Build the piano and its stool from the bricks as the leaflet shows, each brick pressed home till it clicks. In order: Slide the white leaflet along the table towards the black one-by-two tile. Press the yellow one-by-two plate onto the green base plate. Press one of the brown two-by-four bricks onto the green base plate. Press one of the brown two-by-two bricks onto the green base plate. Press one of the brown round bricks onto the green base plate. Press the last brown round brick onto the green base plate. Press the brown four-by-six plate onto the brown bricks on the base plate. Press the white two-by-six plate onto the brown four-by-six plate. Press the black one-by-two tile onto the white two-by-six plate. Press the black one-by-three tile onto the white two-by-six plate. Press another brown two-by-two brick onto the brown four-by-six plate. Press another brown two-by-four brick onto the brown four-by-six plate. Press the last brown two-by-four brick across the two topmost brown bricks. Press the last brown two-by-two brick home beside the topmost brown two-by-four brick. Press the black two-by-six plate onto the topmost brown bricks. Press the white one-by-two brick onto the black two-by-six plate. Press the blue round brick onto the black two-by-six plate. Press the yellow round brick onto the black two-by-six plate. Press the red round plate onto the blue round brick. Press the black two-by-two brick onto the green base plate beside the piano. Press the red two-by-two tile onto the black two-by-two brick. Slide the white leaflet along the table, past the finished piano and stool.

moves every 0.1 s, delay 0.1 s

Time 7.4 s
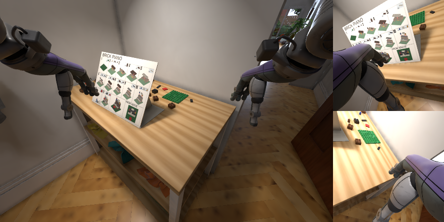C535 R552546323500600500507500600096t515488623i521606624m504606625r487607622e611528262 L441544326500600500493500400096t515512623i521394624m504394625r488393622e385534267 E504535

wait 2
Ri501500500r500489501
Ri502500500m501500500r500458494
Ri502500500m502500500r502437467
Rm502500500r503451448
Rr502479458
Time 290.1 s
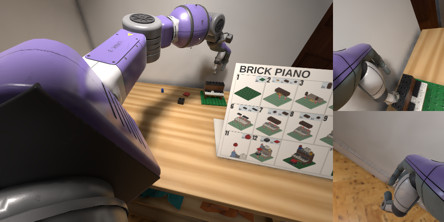C540 R631516165500600500598500482007t517531607i518563608m506544574r490540566e546486127 L565560402504600501421503439026t515484624i516429625m506457574r490460566e484516343 E560540

Lt500499499i500505499r500500499
Lt500499500i499501500r500501500
Lr500501500
Lt500495500i500503500m500500499r500500499e499505501
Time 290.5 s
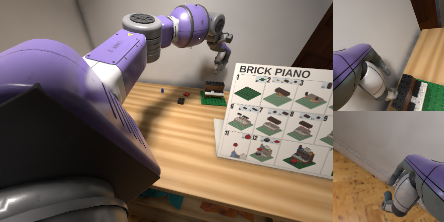C540 R631516165500600500598500482007t517531607i518563608m506544574r490540566e546486127 L565560402504600501421503439019t515478624i515431625m506457574r490460566e484516343 E560540

Lt500498500i500501500m500499500r500499500e499509502
Lt500498500i500502500e499510502
Re500501500 Li500498500m500500501r500500501e500511502
Le501512501
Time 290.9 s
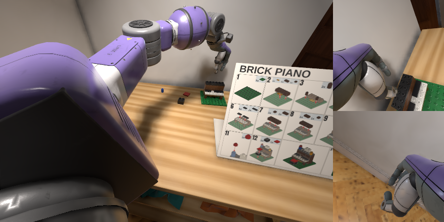C540 R631516165500600500598500482007t517531607i518563608m506544574r490540566e546486127 L565559402504600501421503439016t515476624i515433625m506456574r490460566e484518343 E560540

Li500499500e502513501
hold
Le501511500
hold
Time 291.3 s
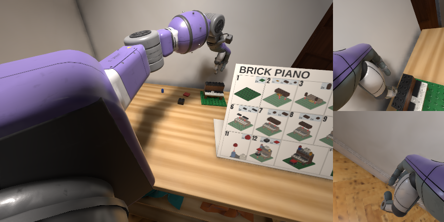C540 R631516165501600500598499482007t517531607i518563608m506544574r490540566e546486127 L565560402504600501421503439016t515475624i515431625m506457574r490460566e485524344 E560540

hold
hold
hold
L498500499
L487499493500496500500
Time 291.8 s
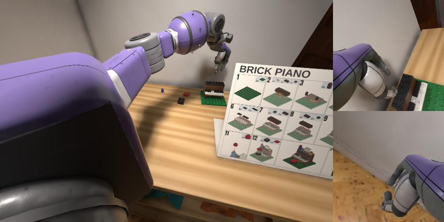C540 R631516165500600500598500482007t517531607i518563608m506544574r490540566e546486127 L565559402504600501421503439016t515475624i515431625m506457574r490460566e485526344 E560540

L473497486500491499500
L460495481500488498500
L454495477499486498500
L451496476499484498500
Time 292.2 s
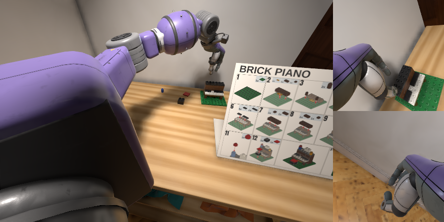C540 R631516165500600500598500482007t517531607i518563608m506544574r490540566e546486127 L555558397505600502428505430016t515475624i515431625m506457574r490460566e469526346 E560540

L449497476498483498500
L447498478498483499500
L446499480498483499500
L448500482498483498500
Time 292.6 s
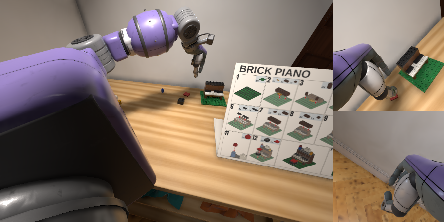C540 R631516165500600500598500482007t517531607i518563608m506544574r490540566e546486127 L532557387508600503448506415016t515475624i515431625m506457574r490460566e445527343 E560540

L447502483498482498500
L445504486498481498500
Re500500500 L444506489498481498500e461506475
L444508492497480498500e463504473
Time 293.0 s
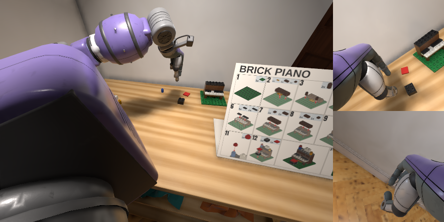C540 R631516165500600500598500482007t517531607i518563608m506544574r490540566e546486127 L510558380511599504473507404016t515475624i515431625m506457574r490460566e427531334 E560540

L444510494497479498500e467504472
L446512497497478498500
L446514500497477498500
L446515503497476499500
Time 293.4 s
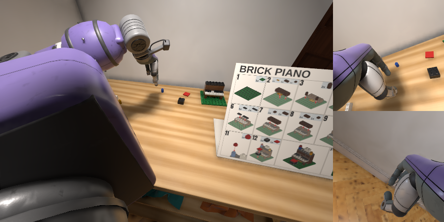C540 R631516165500600500598500482007t517531607i518563608m506544574r490540566e546486127 L486562377514599504504504400016t515475624i515431625m506457574r490460566e411533322 E560540

L448516506497475499500
L449518509496473500500e489500485
L450518511496472501500e494497491
L455517512496472501500e499497498
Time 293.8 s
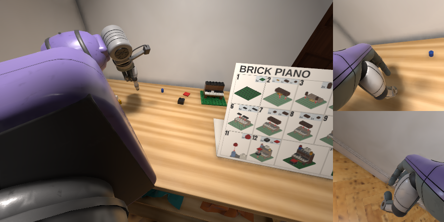C540 R631516165500600500598500482007t517531607i518563608m506544574r490540566e546486127 L462569379514599505542498409016t515475624i515431625m506457574r490460566e404535313 E560540

L458516512496471502500
L465514512496472503500
L468514511496472504500
L472513511496472505500
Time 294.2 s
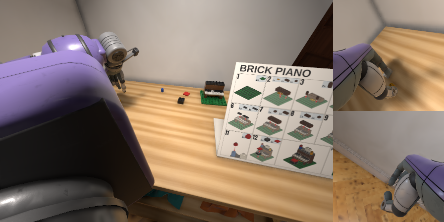C540 R631515165501600500598499482007t517531607i518563608m506544574r490540566e546486127 L444575384510599504576494435016t515475624i515431625m506457574r490460566e404534313 E560540

L475513509497472506500
L481514507497476505500e514496517
L487514505498482504500e513496515
L493509503499490503500
